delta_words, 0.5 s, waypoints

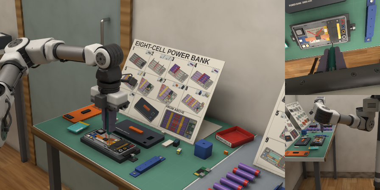R -86 515 993, 0 100 0, 77 0 -64, 14. Base. Camera 1466, 1 38 92, 100 -3 0

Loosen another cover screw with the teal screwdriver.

R down 1 ccw 65 close 14 B500500500
